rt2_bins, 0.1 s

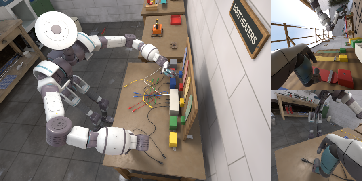R 683 -347 76, -17 -21 -96, -78 63 0, 10, tips 24 36 133, 26 80 135, 9 54 93. L 886 229 254, 93 -36 -7, 26 78 -57, 11, tips 24 -36 133, 26 -80 136, 9 -54 93. Base. Camera 993 -601 1127, -32 54 -78, 92 38 -11

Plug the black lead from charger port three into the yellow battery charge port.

0 126 125 122 128 128 127 233 128 128 128 128 128 128 128 128 128 128 128 128 128 128 128 231 128 128 128 128 128 128 128 128 128 128 128 128
